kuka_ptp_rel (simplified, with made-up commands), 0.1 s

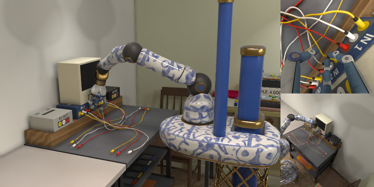R joints -20 60 -53 77 60 55 -43, 679 -89 105, 26 0 -96, 96 0 26, 23, tips 0 -34 147, 10 6 147, -11 6 147. Torso joints 543. Base. Camera -210 1329 608, 38 -89 -25, -92 -39 -2

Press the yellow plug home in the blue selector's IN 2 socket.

PTP_REL {A1 -0.29, A2 -0.98, A3 -0.30, A4 0.74, A5 -0.52, A6 0.27, A7 -0.12}
GRIP(17.0)
SET_index({index_x 0.0, index_y 0.1, index_z -1.0})
SET_middle({middle_x 1.1, middle_y 0.0, middle_z -0.5})
